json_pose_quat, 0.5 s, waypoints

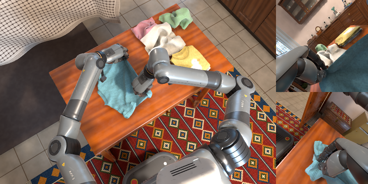R 455 -134 872, 0 -19 -98, 0 98 -19, 0, tips 16 44 121, 24 56 124, 6 55 123, -13 52 121. L 658 -128 871, 13 -37 -92, -8 92 -38, 0, tips 17 -44 121, 25 -58 125, 6 -57 125, -13 -52 121. Base. Camera 143 74 1834, 32 -17 -93, -50 -87 -1
{"right": {"position": [0.455, -0.134, 0.872], "rotation": [0.002, 0.000, 0.996, -0.094], "gripper": 0.000, "thumb": [0.016, 0.044, 0.121], "index": [0.024, 0.056, 0.124], "middle": [0.006, 0.055, 0.123], "ring": [-0.013, 0.052, 0.121]}, "left": {"position": [0.658, -0.128, 0.871], "rotation": [0.054, -0.051, 0.979, -0.190], "gripper": 0.000, "thumb": [0.017, -0.044, 0.121], "index": [0.025, -0.058, 0.125], "middle": [0.006, -0.057, 0.125], "ring": [-0.013, -0.052, 0.121]}, "base": [0.000, 0.000, 0.000]}

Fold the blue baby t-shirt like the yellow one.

{"right": {"position": [0.454, -0.166, 0.873], "rotation": [0.001, 0.004, 0.999, 0.038], "thumb": [0.021, 0.068, 0.108], "index": [0.023, 0.039, 0.117], "middle": [0.006, 0.048, 0.120]}, "left": {"position": [0.658, -0.160, 0.874], "rotation": [0.075, -0.061, 0.986, -0.138], "thumb": [0.021, -0.069, 0.108], "index": [0.023, -0.039, 0.117], "middle": [0.006, -0.047, 0.120]}}
